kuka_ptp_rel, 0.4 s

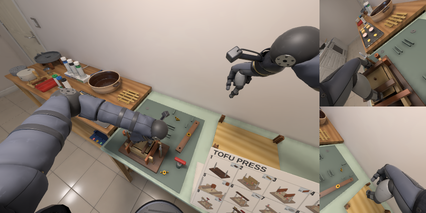R joints 87 55 -63 119 68 -94 58, 514 -220 1223, 0 0 -100, 100 0 0, 17, tips 15 24 124, 15 69 125, 6 43 74, -10 40 66, -22 39 60. L joints 80 22 -110 111 60 -107 162, 427 129 937, 0 0 -100, -38 -92 0, 82, tips 15 0 125, 23 -98 126, 6 -96 125, -10 -43 56, -22 -42 51. Torso joints 800. Base. Camera 130 8 1512, 69 7 -72, 10 -99 0

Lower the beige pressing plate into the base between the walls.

R: PTP_REL {A1 -0.01, A2 -0.03, A3 -0.02, A4 -0.05, A5 -0.02, A6 0.01, A7 -0.02}
R: GRIP(16.2)
L: PTP_REL {A1 -0.46, A2 -0.05, A3 -0.34, A4 0.47, A5 -1.07, A6 0.40, A7 0.56}
L: GRIP(67.3)
